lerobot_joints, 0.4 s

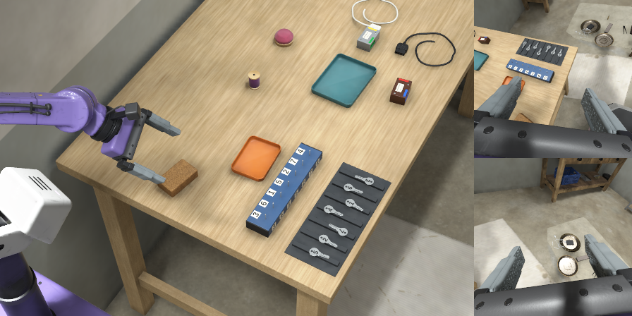R joints 10 18 -100 133 -14 130 -95, 259 -653 1063, 68 -52 -52, -39 -86 35, 94. L joints 165 37 32 119 -10 -32 134, 486 67 1152, 38 -63 -68, -92 -26 -29, 94. Torso joints 734. Base. Camera -242 -621 2365, 51 36 -78, 53 -85 -4
{"right_j1.pos": 9.8, "right_j2.pos": 18.2, "right_j3.pos": -99.7, "right_j4.pos": 133.3, "right_j5.pos": -14.3, "right_j6.pos": 130.2, "right_j7.pos": -94.6, "right_grip.pos": 100, "left_j1.pos": 164.8, "left_j2.pos": 37.1, "left_j3.pos": 31.7, "left_j4.pos": 119.4, "left_j5.pos": -10.1, "left_j6.pos": -32.0, "left_j7.pos": 134.4, "left_grip.pos": 100, "t1.pos": 734.1, "forward.pos": 0.0, "left.pos": 0.0, "turn_left.pos": 0.0}

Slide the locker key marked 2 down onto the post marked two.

{"right_j1.pos": 9.7, "right_j2.pos": 18.3, "right_j3.pos": -99.0, "right_j4.pos": 133.3, "right_j5.pos": -13.9, "right_j6.pos": 130.5, "right_j7.pos": -94.9, "right_grip.pos": 100, "left_j1.pos": 165.2, "left_j2.pos": 37.0, "left_j3.pos": 31.8, "left_j4.pos": 119.7, "left_j5.pos": -10.1, "left_j6.pos": -31.9, "left_j7.pos": 134.6, "left_grip.pos": 100, "t1.pos": 734.1, "forward.pos": 67.4, "left.pos": -6.4, "turn_left.pos": -11.6}
